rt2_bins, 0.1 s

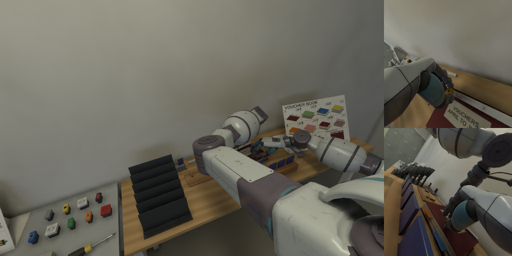R 733 -24 67, 24 53 -81, 34 74 58, 6, tips 21 45 154, 33 71 155, 9 72 154. L 825 78 96, 0 2 -100, -43 -90 -2, 14, tips 21 -36 153, 35 -69 155, 9 -71 154. Base. Camera 10 429 822, 83 -11 -55, -20 -97 -10

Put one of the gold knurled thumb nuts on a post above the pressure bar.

0 128 128 128 128 128 128 225 128 128 128 128 128 128 128 128 128 128 128 128 128 128 128 255 128 128 128 128 128 128 128 128 128 128 128 128
